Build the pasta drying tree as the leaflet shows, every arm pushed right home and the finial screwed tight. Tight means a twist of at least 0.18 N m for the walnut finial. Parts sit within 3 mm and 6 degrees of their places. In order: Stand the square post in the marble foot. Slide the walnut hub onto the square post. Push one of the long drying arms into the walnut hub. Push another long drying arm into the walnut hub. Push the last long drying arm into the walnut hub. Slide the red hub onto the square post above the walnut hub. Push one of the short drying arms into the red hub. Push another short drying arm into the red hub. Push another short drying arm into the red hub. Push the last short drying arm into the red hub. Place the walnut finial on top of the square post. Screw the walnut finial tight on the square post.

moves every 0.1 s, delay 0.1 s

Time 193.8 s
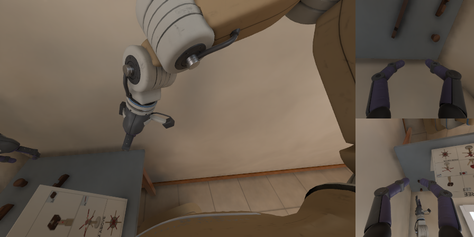C546 R465577298459591505489500401022t500480646i500519647e546494299 L348612299475596511409480465045t500531646i500470646e370525242

L456524495516464509500
L458527489515470504500
L464530483513479498500
L471534478510488493500
L479535477507495490500
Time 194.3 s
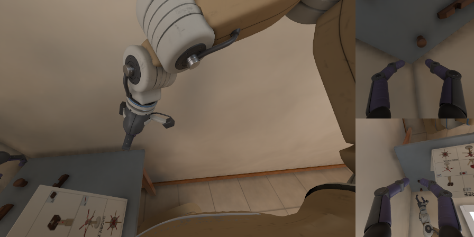C546 R465577298459591505489500401022t500480646i500519647e546494299 L326628294463592516442490419045t500531646i500470646e366537237

L487528483504499492500
L495518492502501496500
L500508497
hold
hold
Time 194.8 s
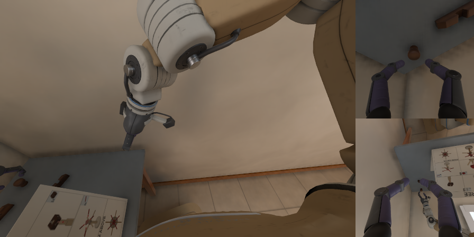C546 R465577298459591505489500401022t500480646i500519647e547494299 L321640289472594519443500418045t500531646i500470646e364545233

L501498499501500500500
hold
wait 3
L502497500
L503497500
hold
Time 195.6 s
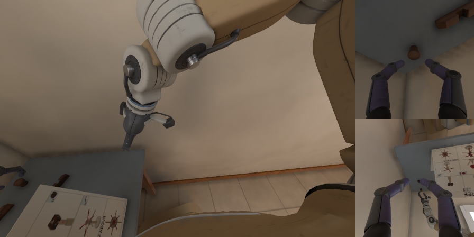C546 R465577298459591505489500401022t500480646i500519647e547494299 L321640289472594520443500418045t500531646i500470646e364546232

hold
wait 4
L500502500
L499507501
L499512501
L500515500499500501500
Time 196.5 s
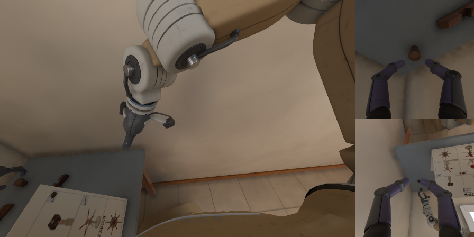C546 R465577298459591505489500401022t500480646i500519647e546494299 L321641289472594520442500418045t500531646i500470646e364547234

L501515500
L501511499
hold
hold
L502498499
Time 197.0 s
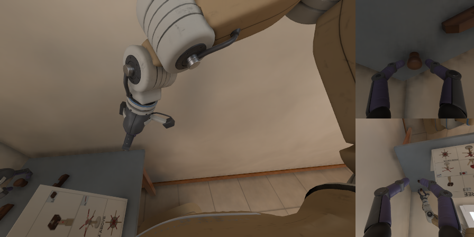C546 R465577298459591505489500401022t500480646i500519647e547494299 L321649290472594519442499418045t500531646i500470646e366552237

hold
Lt500495500i500504500
hold
Lt500495500i500504500
Lt500495500i500504500
Lt500495500i500504500
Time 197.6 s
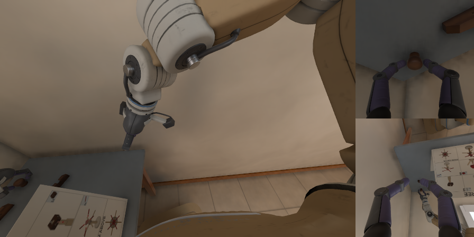C546 R465577298459591505489500401022t500480646i500519647e546494299 L321649290472594519442499418037t500526646i500473646e366552237

Lt500495500i500504500
Lt500499500i500501500
Lt500493498i500511497
Lt500486494i500522492
Lt500481492i500529488
R503499500 L502496499i500527489
R511498501500500498500 L502488499t500481493i500528488
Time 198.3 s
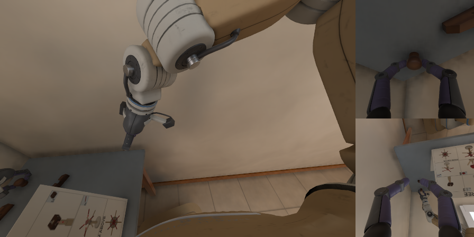C546 R465577298459591505489500401022t500480646i500519647e546494299 L321649290472594519443499418027t500521645i500477646e366552237

R522497503500500496500 L502478499
R539495507499500493500 L506463504500500503500
R554494510499500490500 L513452510498500506500
R562493512499500488500e534490496 L523450517495503509500
R564494513498500487500e532490493 L530454520492507510500e510474521
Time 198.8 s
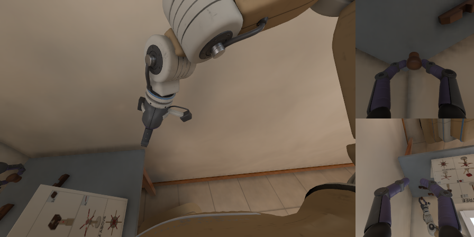C546 R480575301468595504489500401022t500480646i500519647e557491300 L323635292468593519442496418027t500521645i500477646e365544234

R565494513498500487500e531491492 L537459517489517507500e512473522
R563494512499500487500 L542465510485526502500
R562493511499500486500 L546470505482534497500
R559494511499500487500 L548472503482538494500
R546495508499500490500 L548472502483539492500
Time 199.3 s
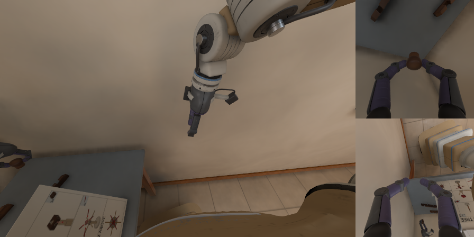C546 R513573308490599501489500401022t500480646i500519647e574487295 L342615299465593512418476448027t500521645i500477646e368530240

R532497505499500493500 L550472502484541492500
R516498503 L550472502486541491500
R506499501500500498500 L549472502488542490500e518473513
L549472501490542489500e519472512
L548472501491542489500e519478512
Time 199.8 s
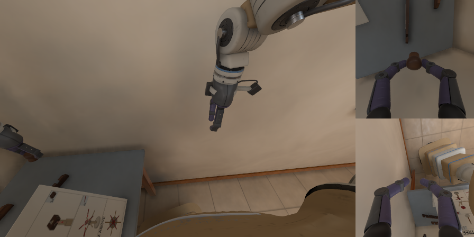C546 R527572310499600500489500401022t500480646i500519647e580486293 L367601300485599505404485522027t500521645i500477646e374518245

L549473501493542489500e518482512
L549473502495542488500e521479510
L549473502497542487500e522478509
L549473501499542486500
L549473501501542485500
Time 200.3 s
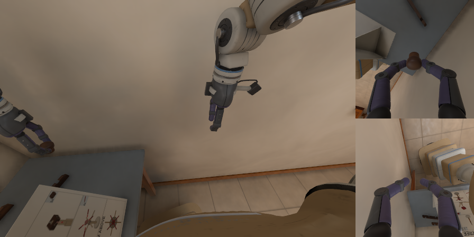C546 R527572310500600500489500401022t500480646i500519647e579486293 L392588301506600498446505584027t500521645i500477646e383506248

L548473502503542485500
L546474502504540485500
L544476501505537486500
L535481500505528488500
L522488500503518492500
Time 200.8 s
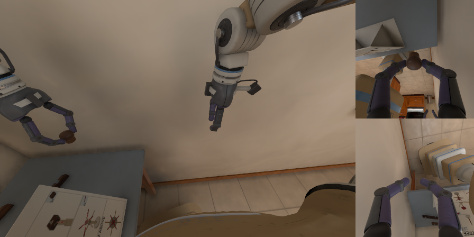C546 R527572310500600500489500401022t500480646i500519647e579486293 L417575302526596490518505598027t500521645i500477646e392499251

R500498498 L511493499502509495500
hold
hold
L501499499
R501499499 B499500501
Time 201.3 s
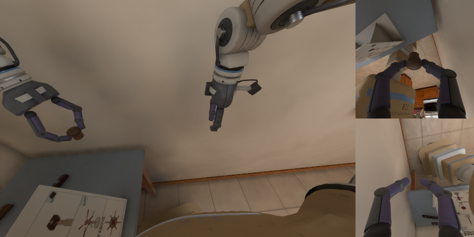C546 R527572310500600500489500401022t500480646i500519647e579486293 L423571302532594489534500594027t500521645i500477646e393498252

L501499499 B494501508
B483503521
B471504536
B459505550
B450506561
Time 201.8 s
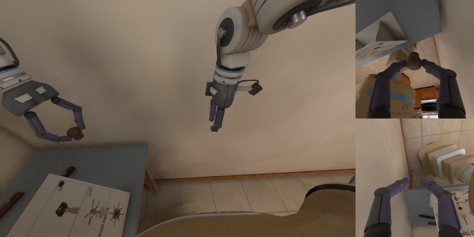C546 R527572309500600499489499401022t500480646i500519647e580486290 L423571301532594488534500594027t500521645i500477646e393498249

B444507568
B441507572
B439507575
B442506571
B447506564
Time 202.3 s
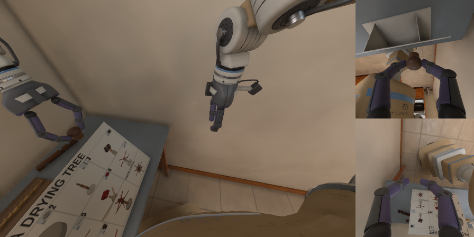C546 R527571310500600500489500401022t500480646i500519647e580486292 L423571302532594489534499594027t500521645i500477646e394498251

B455506555
B464505544
B476503529
B488502514
B493504510
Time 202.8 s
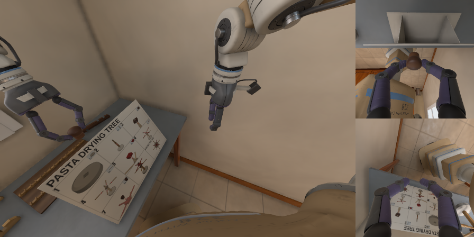C546 R527571311500600500489500401022t500480646i500519647e579486294 L423572303533594489534499594027t500521645i500477646e394499254

B488510518
B478517531
B469523544
B460528556
B453532565
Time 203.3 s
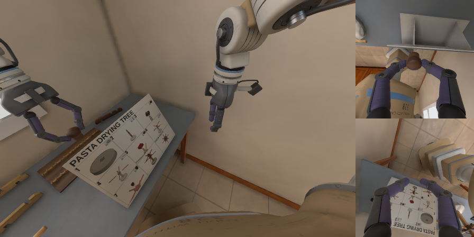C546 R527572309500600500489500401022t500480646i500519647e579486291 L422571301532594489534500594027t500521645i500477646e392498249

B451534569
B450534570
B450534569
B453532566
B460528556
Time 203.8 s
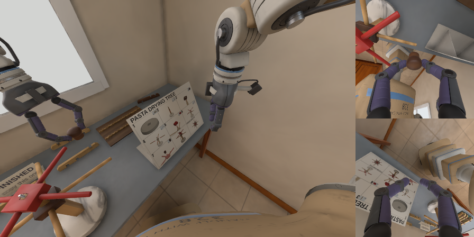C546 R527572310500600500489500401022t500480646i500519647e580486292 L423572302532594489534500594027t500521645i500477646e393498251

B468523545
B477517533
B487509518
hold
hold
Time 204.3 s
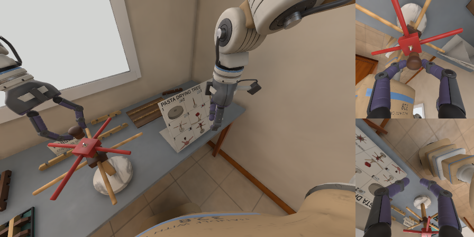C546 R527572311500600500489500401022t500480646i500519647e580486294 L423572303533594489534499594027t500521645i500477646e395499254

hold
hold
hold
hold
hold
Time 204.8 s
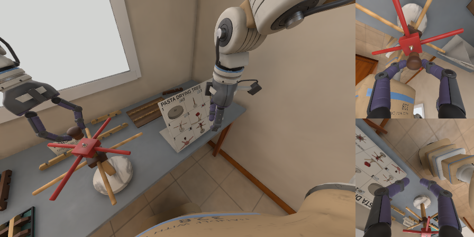C546 R527572310500600500489500401022t500480646i500519647e579486293 L423571302532594489534499594027t500521645i500477646e393498252

hold
L501502497
L500505494500501500500
L500506492
L500506493500501500500
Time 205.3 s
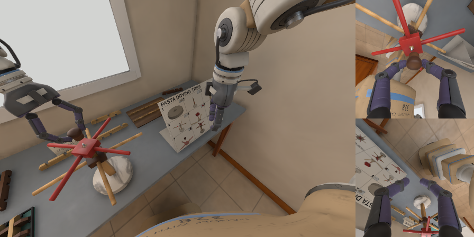C546 R527572310500600500489500401022t500480646i500519647e579486293 L423573301532594488535500594027t500521645i500477646e392499251

hold
hold
L501499498
hold
hold
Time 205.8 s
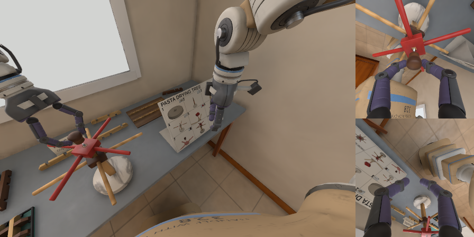C546 R527572310500600500489500401022t500480646i500519647e579486293 L423575300532594488536500593027t500521645i500477646e391500251

hold
L500499499
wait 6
L500499497
L499500497
hold
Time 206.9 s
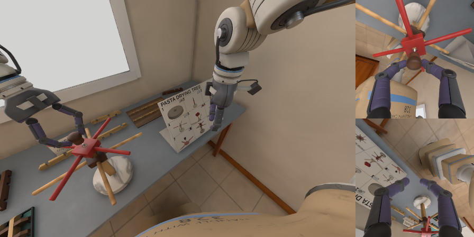C546 R527572310500600500489500401022t500480646i500519647e579486293 L422575299532594488535500594027t500521645i500477646e390500251

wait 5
L501500499
L502502500
L502503500
L502503500
L502504499
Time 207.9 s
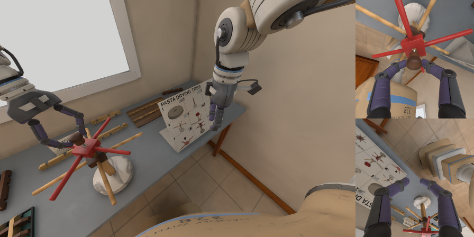C546 R527572310500600500489500401022t500480646i500519647e579486293 L422576300532594488535500593027t500521645i500477646e390501251

L501504499
L500504499
L500505499
L501505498
L501504498
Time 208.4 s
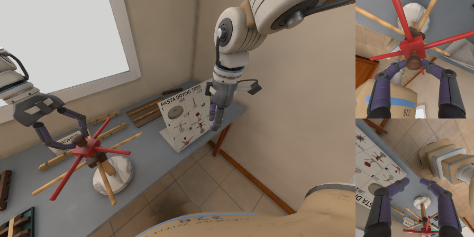C546 R527572310500600500489500401022t500480646i500519647e579486293 L423579300532594488535500594027t500521645i500477646e389503252

L501503499
hold
L500498498
hold
hold
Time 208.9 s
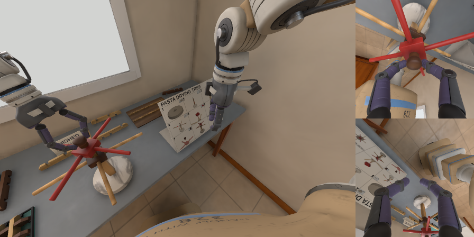C546 R527572310500600500489500401022t500480646i500519647e579486293 L423580300532594488535500594027t500521645i500477646e389503252

L501499499
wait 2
Lt500489496i500518494
Lt500498499i500503499
Lt500502500i500498500
Lt500503500i500496500
Lt500506500i500495500
Lt500507500i500495500
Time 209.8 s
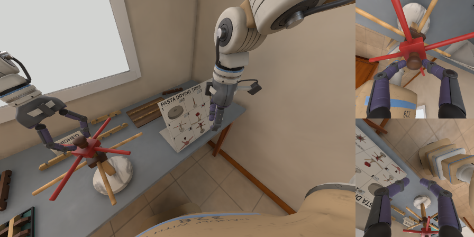C546 R527572310500600500489500401022t500480646i500519647e579486293 L423580300532594488535500594033t500524646i500474646e389503252

Lt500505500i500498500
Lt500502500
L501498498501500503500
L501498498503500509500
L503498498505497516500
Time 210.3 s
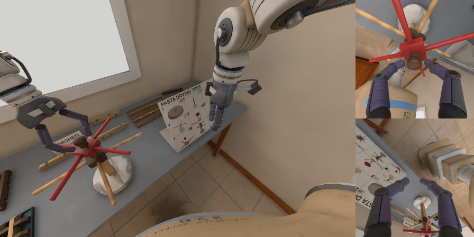C546 R527572310500600500489500401022t500480646i500519647e579486293 L423580300529595489535500594042t500530646i500471646e389503252

L504498498506489522500
L503497497505478522500
L502498498502465515500
L501499499501455507500e509497504
L500500499500449502500
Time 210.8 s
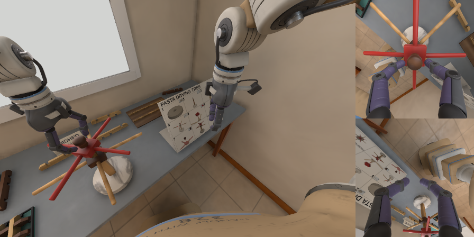C546 R527572310500600500489500401022t500480646i500519647e579486293 L423580300500600499496501600042t500530646i500471646e395498253

L500499498500448500500e500502502
L500499498501448500500e502498500
L500498498501448500500
L500498498500448500500e502500501
L500499499500447500500e503499501
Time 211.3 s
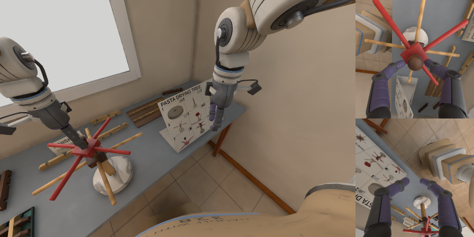C546 R527572310500600500489500401022t500480646i500519647e579486293 L423580299499600500416499555042t500530646i500471646e396497253

L501499499500448500500
L501499499501448500500e501501502
L500499499501448500500
L500499498500448500500e501501502
L500499498500447500500e502499501
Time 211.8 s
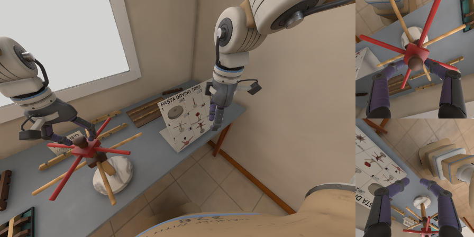C546 R527572310500600500489500401022t500480646i500519647e579486293 L423580299499600500407499462042t500530646i500471646e396497253

L500498499501449500500
L500499499501448500500e501501501
L500499499500448500500e502499501
L501499499500450500500
L501499498501456500500
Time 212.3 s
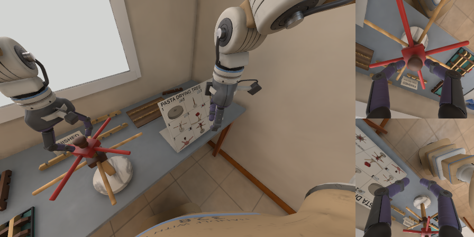C546 R527572310500600500489500401022t500480646i500519647e579486293 L423580300499600499476499403042t500530646i500471646e396497253

L500499498501467500500
L500499498500480500500
L500499499500491500500
hold
hold
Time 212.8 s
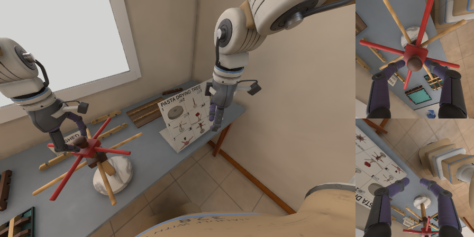C546 R527572310500600500489500401022t500480646i500519647e579486293 L423580299499600500519500402042t500530646i500471646e395499254

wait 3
Lt500496500i500504500
hold
Lt500496500i500504500
Lt500496501i500504501
Lt500496501i500504501
Lt500496500i500504500
Li500505499
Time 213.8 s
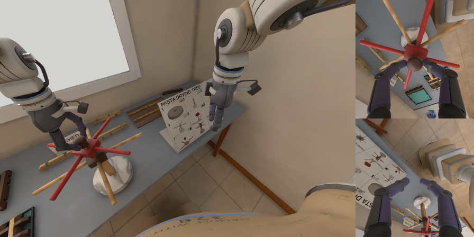C546 R527572310500600500489500401022t500480646i500519647e579486293 L423580299499600500519500402031t500524647i500476647e395499254

Lt500489496i500516494
Lt500482493i500526489
Lt500480492i500529488
L501498499500512500500t500480492i500529488e504496499
L501498499500534500500
L501498498500550500500
L500498498500556500500e506493497
L500498499500557500500
